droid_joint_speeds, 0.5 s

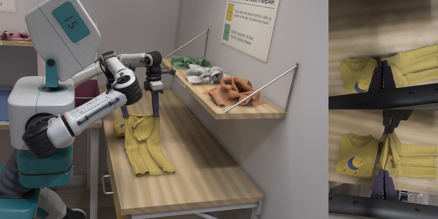R joints 116 -12 -82 85 -83 97 -82, 366 139 951, 31 0 -95, -1 -100 0, 3. L joints 109 31 -85 88 -80 101 -121, 506 140 950, 14 0 -99, 0 -100 0, 3. Torso joints 207. Base. Camera 143 -1171 1504, 27 89 -36, 96 -26 9

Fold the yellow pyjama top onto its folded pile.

[0.00, 0.09, 0.02, 0.10, 0.00, 0.00, 0.00, 0.98, 0.02, -0.08, 0.00, -0.05, 0.00, 0.01, 0.03, 0.98, 0.000, 0.000, 0.000, 0.000]
